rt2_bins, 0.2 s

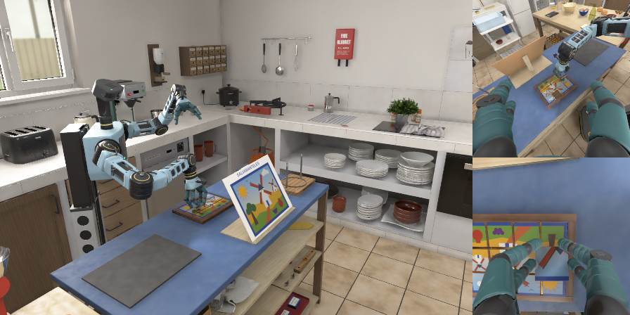R 475 -244 78, 18 -13 -97, -73 -68 -5, 22, tips 19 -21 129, 19 17 128, -19 34 131, -19 -32 131. L 465 84 436, 15 -80 -58, -99 -9 -13, 112, tips 19 66 131, 19 -66 131, -19 -66 131, -19 66 131. Base. Camera 389 -1820 848, 17 93 -32, 98 -18 -2

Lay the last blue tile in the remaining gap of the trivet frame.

0 139 162 125 131 130 128 205 128 128 128 128 128 128 128 128 128 128 128 128 128 128 128 128 128 128 0 128 128 128 128 128 128 128 128 128 128 128 128 128 128 128
